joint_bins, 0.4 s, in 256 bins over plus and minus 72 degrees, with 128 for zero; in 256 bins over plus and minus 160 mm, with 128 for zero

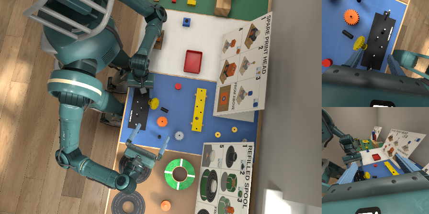R joints -13 40 38 114 127 -88 110, 334 -305 265, 29 95 -14, 95 -27 17, 110. L joints 40 5 -76 119 -139 94 10, 248 -117 79, 4 -38 -92, -100 -9 -1, 73. Torso joints 372. Base. Camera 382 -445 1368, -3 22 -98, 99 16 1

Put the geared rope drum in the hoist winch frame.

128 128 128 128 128 128 128 255 137 124 123 124 133 131 113 162 128 128 128 128
